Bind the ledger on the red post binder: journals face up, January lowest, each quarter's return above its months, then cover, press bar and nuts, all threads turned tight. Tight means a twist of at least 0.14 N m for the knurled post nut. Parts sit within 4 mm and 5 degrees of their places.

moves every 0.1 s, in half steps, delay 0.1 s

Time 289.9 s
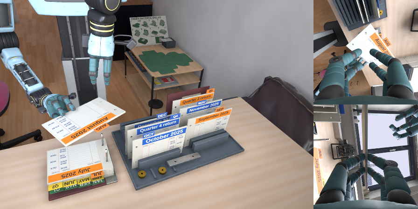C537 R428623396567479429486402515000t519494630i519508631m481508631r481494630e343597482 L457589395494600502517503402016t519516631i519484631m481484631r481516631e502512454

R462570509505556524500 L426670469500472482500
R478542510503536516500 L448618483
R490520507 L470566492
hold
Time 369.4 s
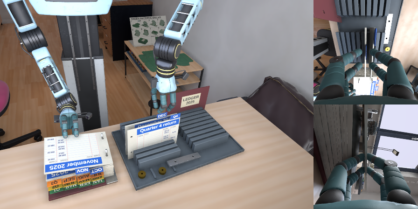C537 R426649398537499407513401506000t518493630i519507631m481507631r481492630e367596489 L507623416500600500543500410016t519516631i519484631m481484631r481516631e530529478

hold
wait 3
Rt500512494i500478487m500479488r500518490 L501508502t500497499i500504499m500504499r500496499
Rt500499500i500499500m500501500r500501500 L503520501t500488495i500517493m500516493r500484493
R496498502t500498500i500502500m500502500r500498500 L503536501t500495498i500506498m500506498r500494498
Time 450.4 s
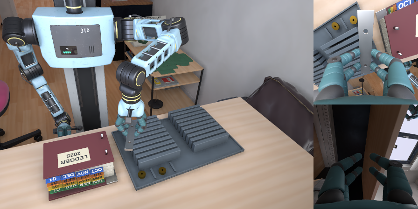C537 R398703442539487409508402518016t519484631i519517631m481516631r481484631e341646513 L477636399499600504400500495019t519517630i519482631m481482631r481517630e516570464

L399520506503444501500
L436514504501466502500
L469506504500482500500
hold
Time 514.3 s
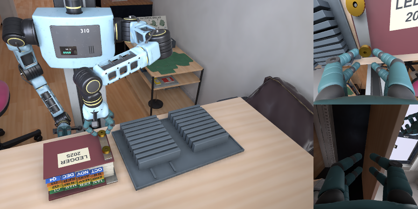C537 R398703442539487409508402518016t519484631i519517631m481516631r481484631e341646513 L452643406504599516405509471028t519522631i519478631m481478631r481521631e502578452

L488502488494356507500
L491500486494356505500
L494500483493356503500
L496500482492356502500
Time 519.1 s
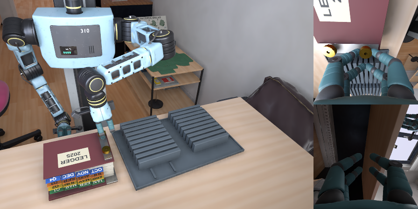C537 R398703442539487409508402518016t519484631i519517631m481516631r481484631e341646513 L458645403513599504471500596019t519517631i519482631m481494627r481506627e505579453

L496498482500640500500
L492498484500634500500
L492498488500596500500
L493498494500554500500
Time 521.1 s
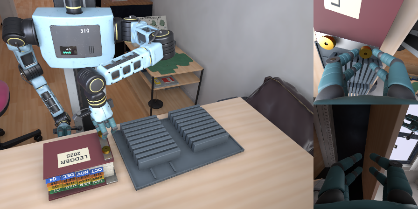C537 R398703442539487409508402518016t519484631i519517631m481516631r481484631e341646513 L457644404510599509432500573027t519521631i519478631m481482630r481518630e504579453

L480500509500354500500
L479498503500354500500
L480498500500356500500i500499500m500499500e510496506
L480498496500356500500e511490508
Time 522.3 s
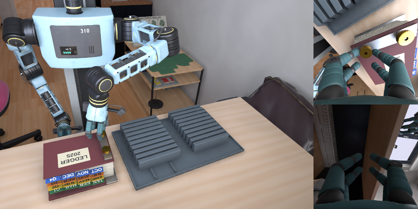C537 R398703442539487409508402518016t519484631i519517631m481516631r481484631e341646513 L449645401486599499508500400027t518522631i519478631m481478631r481522631e509577456

L511500486500354500500
L514498487498354501500
L515498490498354501500
L517498494500354500500
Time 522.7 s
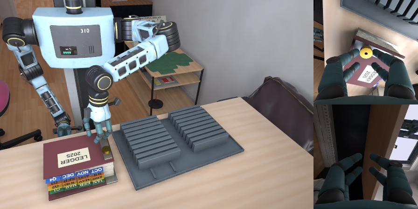C537 R398703442539487409508402518016t519484631i519517631m481516631r481484631e341646513 L451644398492599489578500438027t518522631i519478631m481478631r481522631e508572457

L519498498500354500500
L519500502500362500500
L515498504498400501500t501500500
L508498503e490486498
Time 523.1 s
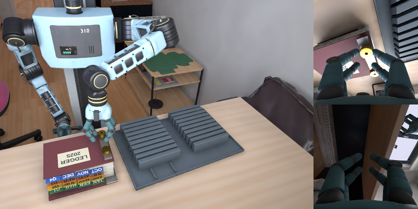C537 R398703442539487409508402518016t519484631i519517631m481516631r481484631e341646513 L454645397502599487599500514027t518522631i519478631m481478631r481522631e505569456

L504498503500478500500
hold
hold
hold
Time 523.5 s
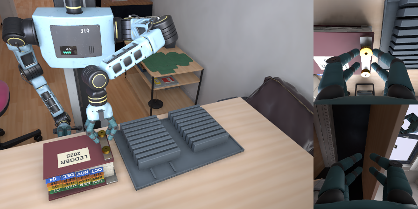C537 R398703442539487409508402518016t519484631i519517631m481516631r481484631e341646513 L455644397505599487593500538027t519522631i519478631m481478631r481522631e504567456

L498500501500508500500t500495500i500505500m500504500r500491500
L496500502500516500500
L496500500500530500500t500495500i500505500m500504500r500496500
L493498499500544500500t500501500i500501500m500504500r500496500
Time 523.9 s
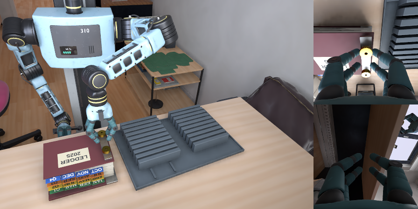C537 R398703442539487409508402518016t519484631i519517631m481516631r481484631e341646513 L455644397505599487594500534023t519520631i519481631m481480631r481517631e504568456

L488498499500574500500m500504500
L485498501498604501500i500500499m500504500
L482500504498626501500t499496499i500505499m500502500
L482500509498636501500t499491497i500512496m500508497r500492497
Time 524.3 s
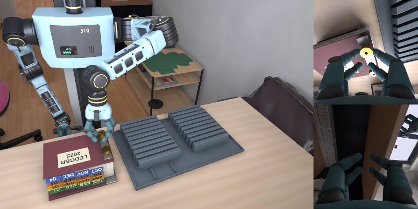C537 R398703442539487409508402518016t519484631i519517631m481516631r481484631e341646513 L453644397500599486600500498024t519521632i519481632m481485631r481513631e506569456

L481500511500640500500t500486495i500520492m500515493r500485493
L484500514500642500500t500485495i500521491m500516492r500484492
L486498518500642500500i500521491r500488494
L490498520498642501500m500509496e500518496
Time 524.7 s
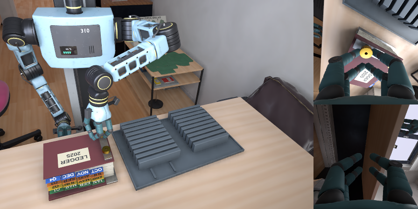C537 R398703442539487409508402518016t519484631i519517631m481516631r481484631e341646513 L450645398490599491570500429019t519519631i519483631m481493627r481505627e508574457

L494498520498642501500
L497498521498642501500
L501498521500642500500
L505498520500642500500
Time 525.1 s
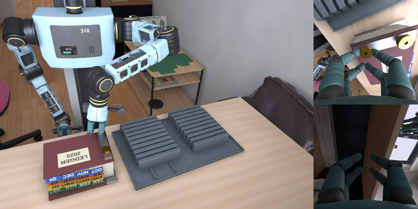C537 R398703442539487409508402518016t519484631i519517631m481516631r481484631e341646513 L449645402486599500498500400019t519518631i519483631m481493628r481505627e509577456

L509498518500642500500
L512498516500642500500
L515498513500642500500
L516498510500642500500e488500493
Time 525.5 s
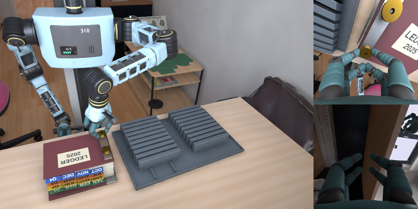C537 R398703442539487409508402518016t519484631i519517631m481516631r481484631e341646513 L451645405490599510427500432019t519518631i519482631m481493628r481505627e507580455

L517498508500642500500
L519498502500642500500
L517498499500642500500
L517498494500642500500
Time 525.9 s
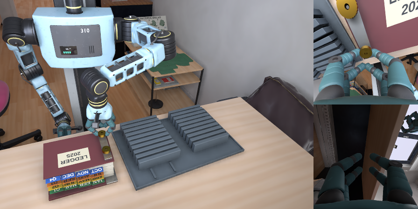C537 R398703442539487409508402518016t519484631i519517631m481516631r481484631e341646513 L454645406501599514400500506019t519518631i519482631m481493628r481505627e505580453

L515498490500644500500
L512498488500644500500
L509498487500642500500
L506498484500642500500e504490505
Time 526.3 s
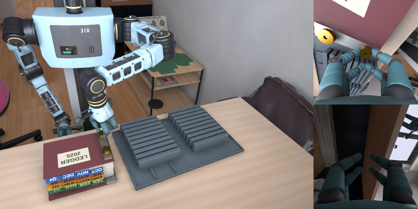C537 R398703442539487409508402518016t519484631i519517631m481516631r481484631e341646513 L457645404511599509435500576019t519518631i519482631m481493628r481505627e505580453

L503498483500642500500
L498498481500642500500
L494498483500642500500
L490498485498634501500
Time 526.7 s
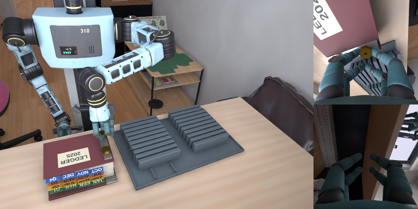C537 R398703442539487409508402518016t519484631i519517631m481516631r481484631e341646513 L458645401514599499509499600019t519518631i519482631m481493628r481505627e505579454

L493498490498598501500
hold
L497498499500522500500
hold
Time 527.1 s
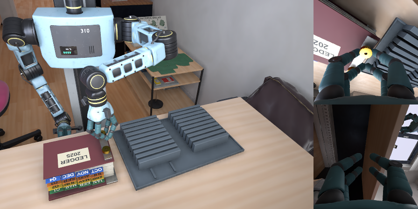C537 R398703442539487409508402518016t519484631i519517631m481516631r481484631e341646513 L457645398511599491564500577019t519518631i519482631m481493628r481505627e507580455

hold
Li499522491
hold
L499498503500496500500t500494498i499511496m500505498r500495498
L499498503500488500500t500499500i500499500m500501500r500501500
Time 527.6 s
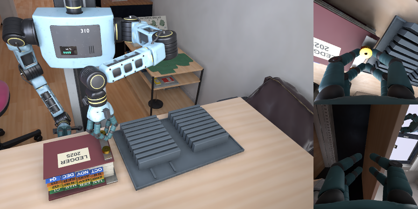C537 R398703442539487409508402518016t519484631i519517631m481516631r481484631e341646513 L457645398510599491566500575019t519518631i519482631m481493628r481505627e507580455

L501498506500462500500t500502500i500498500m500498500r500502500
L503498512500422500500t500504500i500496500m500496500r500504500
L506500517500386500500i500496500m500496500r500503500
L505500520500366500500t500502500r500503500
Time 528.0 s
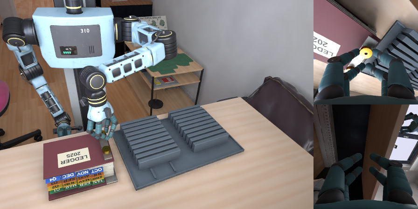C537 R398703442539487409508402518016t519484631i519517631m481516631r481484631e341646513 L457645399512599493551500586025t519521631i519480631m481491628r481507628e506580454

L501500521500358500500t500499500i500499500m500494501r500507501e488496493
L497498521500356500500t500499500m500492502r500509502
L492498521500356500500i500501500m500492503r500510503
L490498520500356500500m500493502r500508502
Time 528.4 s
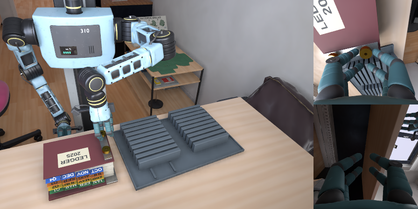C537 R398703442539487409508402518016t519484631i519517631m481516631r481484631e341646513 L458645402513599503476500597028t519522631i519477631m481486629r481513629e505580453

L486500518500356500500
L484498514502354499500r500503501
L482498509502354499500
L480498505500354500500e506498504
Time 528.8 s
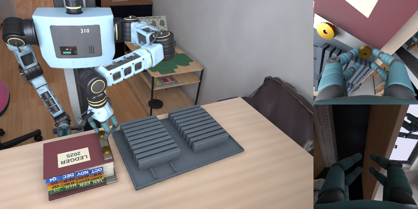C537 R398703442539487409508402518016t519484631i519517631m481516631r481484631e341646513 L456645405506599512413500549027t519522631i519478631m481479631r481521631e505580453

L479500501500356500500m500499500e506494504
L479498499500356500500
L482498495500356500500
L482498491500354500500
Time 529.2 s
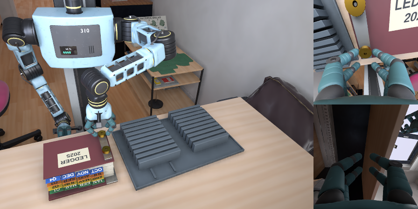C537 R398703442539487409508402518016t519484631i519517631m481516631r481484631e341646513 L452645405496599513405500470027t519522631i519478631m481478631r481522631e506580454

L485500487500354500500
L488500484500354500500
L494500483500356500500
L498498481501356502500e506478508
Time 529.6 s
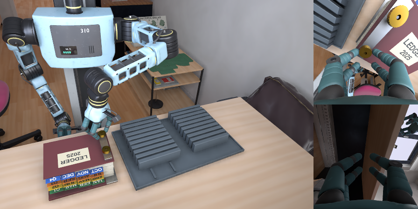C537 R398703442539487409508402518016t519484631i519517631m481516631r481484631e341646513 L450645403488599506457500410027t519522631i519478631m481478631r481522631e508579455

L500498482500356500500e503476507
L505498482500354500500e500476504
L508498483500354500500e497476504
L511498486498354501500
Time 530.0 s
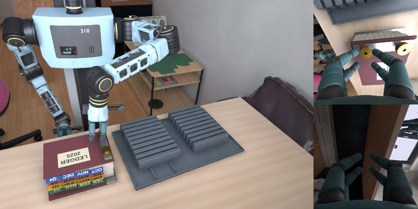C537 R398703442539487409508402518016t519484631i519517631m481516631r481484631e341646513 L450645400488599495537500407027t519522631i519478631m481478631r481522631e509575456

L515498489498354501500
L516498492498356501500
L521500497500356500500
L520498500500354500500
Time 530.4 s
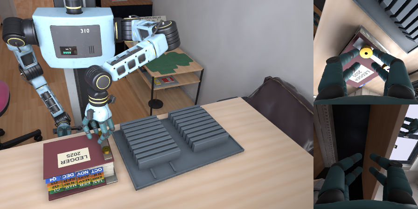C537 R398703442539487409508402518016t519484631i519517631m481516631r481484631e341646513 L452645397495599487593500464027t519522631i519478631m481478631r481522631e507572457

L517498503500378500500
L511498504500422500500
hold
hold
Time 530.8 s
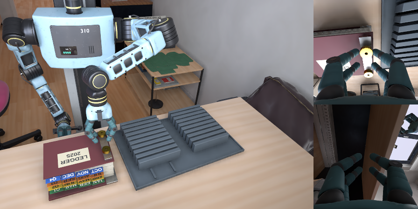C537 R398703442539487409508402518016t519484631i519517631m481516631r481484631e341646513 L455645397504599487595500532027t519522631i519478631m481478631r481522631e505569456

hold
hold
L498498501500508500500t500495500i500506500m500505501r500495500e498494501
L496498500500518500500m500509501
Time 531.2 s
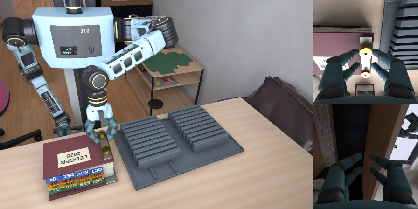C537 R398703442539487409508402518016t519484631i519517631m481516631r481484631e341646513 L455645397505599487593500537027t519522631i519478631m481478631r481522631e505569456

L496498500498530501500t500497500i500506500m500504500r500495500
L493500499498544501500t500500499i500501500m500506500r500495500
L489500501500574500500t500496499i500505498m500504499r500497499
L483500501500604500500t500491497i500513495m500511496r500491496
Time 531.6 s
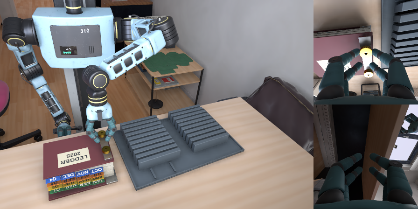C537 R398703442539487409508402518016t519484631i519517631m481516631r481484631e341646513 L455645397503599486597500523024t519520632i519480632m481484631r481516631e505569456

L482500504500626500500t500486495i500520492m500516492r500485493
L481498507500636500500t500486495i500521492m500517492r500484493
L481498511498640501500t500486495i500520492
L483498515498642501500m500509496
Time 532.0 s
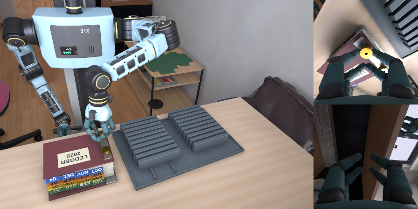C537 R398703442539487409508402518016t519484631i519517631m481516631r481484631e341646513 L452645397494599488592500461019t519518631i519483631m481495627r481507627e508572456

L486498518498642501500e504518498
L490498520500642500500
L492498521500642500500
L497498521500642500500
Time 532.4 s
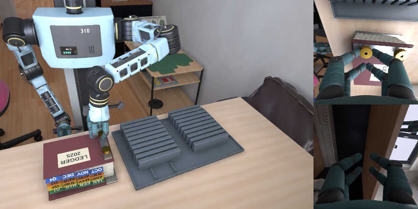C537 R398703442539487409508402518016t519484631i519517631m481516631r481484631e341646513 L450645400487599495536500407019t519518631i519483631m481495627r481507627e509576456

L501498521500642500500
L505498520500642500500
L509498518500642500500
L512498516498642501500
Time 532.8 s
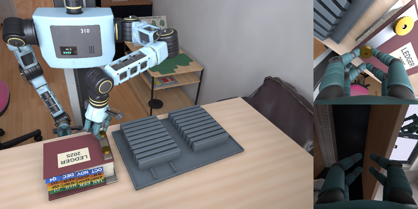C537 R398703442539487409508402518016t519484631i519517631m481516631r481484631e341646513 L450645403488599506458500409019t519518631i519483631m481495627r481507627e508579455

L513498514498642501500e487500491
L516498510500642500500
L519498507500642500500
L519498502500642500500
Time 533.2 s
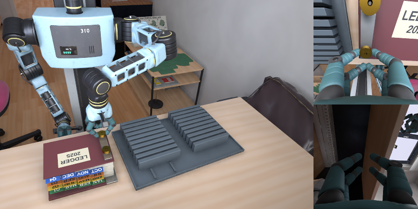C537 R398703442539487409508402518016t519484631i519517631m481516631r481484631e341646513 L452645405495599513406500467019t519518631i519482631m481495627r481507627e506580454

L517498499500642500500
L517498494500642500500
L515498490500642500500i501521491
L512498488500642500500
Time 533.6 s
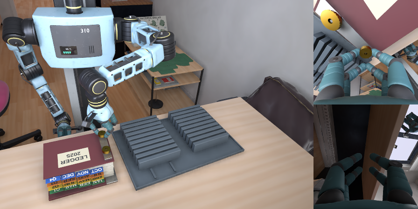C537 R398703442539487409508402518016t519484631i519517631m481516631r481484631e341646513 L456645405506599513411500545019t519518631i519482631m481495627r481507627e505580453

L509498487500642500500
L506498484500642500500e504490505
L503498483500642500500
L499498483500642500500
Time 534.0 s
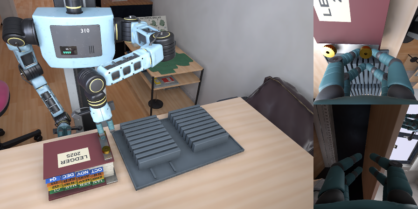C537 R398703442539487409508402518016t519484631i519517631m481516631r481484631e341646513 L458645403513599505470500595019t519518631i519482631m481495627r481507627e505580453

L494498483500642500500
L492498484500634500500
L493498490498598501500
hold
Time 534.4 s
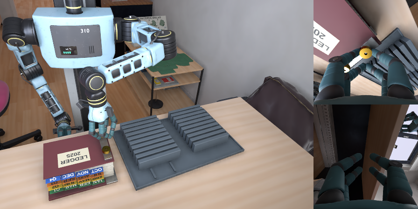C537 R398703442539487409508402518016t519484631i519517631m481516631r481484631e341646513 L458645399512599494547499588019t519518631i519482631m481495627r481507627e506580454

hold
L498498501
L498498501500502500500
hold
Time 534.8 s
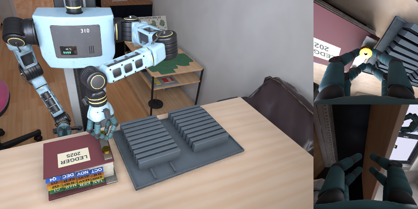C537 R398703442539487409508402518016t519484631i519517631m481516631r481484631e341646513 L457645398510599491566500575019t519518631i519482631m481495627r481507627e507580455

hold
L499498503500492500500t500494498i501511496m500504498r500496498
L500498504500478500500t500499500i500499500m500499500r500499500
L504498509500440500500t500502500i500498500m500498500r500502500
L505498515500402500500t500504500i500496500m500496500r500504500
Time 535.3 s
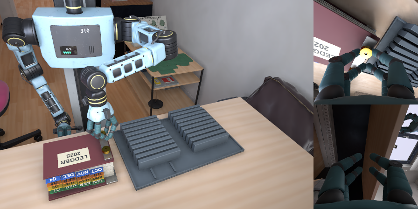C537 R398703442539487409508402518016t519484631i519517631m481516631r481484631e341646513 L457645398510599491563500577020t519519631i519482631m481495628r481507628e507580455

L504498518500372500500i500496500r500504500
L503500521502360499500m500497500
L500500522502354499500t500499500i500499500m500494501r500506501e488498493
L495500522500354500500t500499500m500491502r500508502
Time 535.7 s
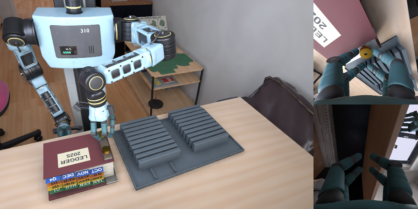C537 R398703442539487409508402518016t519484631i519517631m481516631r481484631e341646513 L458645401513599499506500600028t519522631i519477632m481491628r481511628e506580454

L492498520499354498500m500490502r500508502
L486498518499354498500m500492502r500507502
L483498515500352500500m500494502
L481498511500352500500r500503501
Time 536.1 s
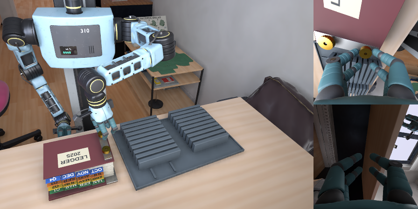C537 R398703442539487409508402518016t519484631i519517631m481516631r481484631e341646513 L457645404510599509431500572028t519522631i519477632m481482630r481519630e505580453

L481498507500352500500e506500504
L480500505500354500500e506494504
L480500500500354500500
L480500496500354500500
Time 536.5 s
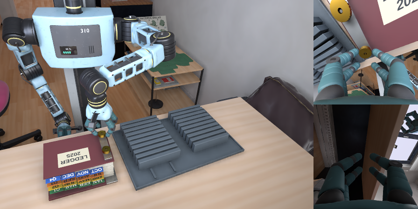C537 R398703442539487409508402518016t519484631i519517631m481516631r481484631e341646513 L453645406500599514400500497028t519522631i519477632m481479631r481521631e505580453

L482498491500354500500
L485498487501352502500
L489498485501352502500
L492498484500352500500
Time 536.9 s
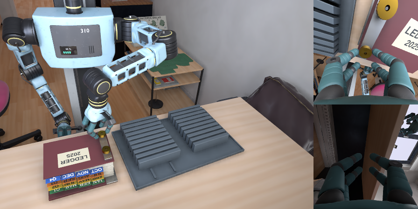C537 R398703442539487409508402518016t519484631i519517631m481516631r481484631e341646513 L450645404490599509435500424028t519522631i519477632m481478631r481522631e507580455

L496498482500354500500e505480506
L500498480500354500500
L504498480498354501500
L508500483500352500500
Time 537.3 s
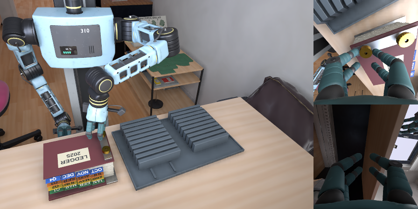C537 R398703442539487409508402518016t519484631i519517631m481516631r481484631e341646513 L449645401487599498512500401028t519522631i519477632m481478631r481522631e509577456

L511500486500352500500
L515498489500360500500
L510498493498400501500
L505498497498444501500
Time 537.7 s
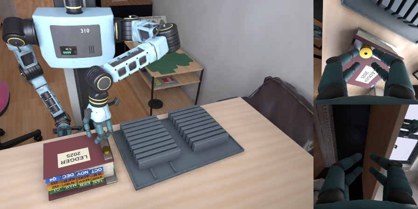C537 R398703442539487409508402518016t519484631i519517631m481516631r481484631e341646513 L451645398492599489581500441028t519522631i519477632m481478631r481522631e508574456

hold
hold
hold
hold
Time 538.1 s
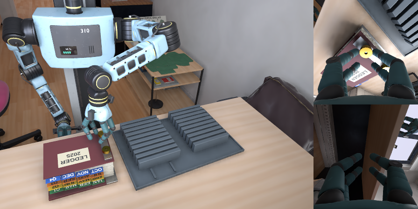C537 R398703442539487409508402518016t519484631i519517631m481516631r481484631e341646513 L452645397495599487593500463028t519522631i519477632m481478631r481522631e508573456

L497498504500508500500t500495500i500506499m500505500r500496500
L497498504500516500500
L495500504500530500500t500501500i500506499m500505500r500496500
L494500505500544500500t500501500i500501500m500505500r500496500
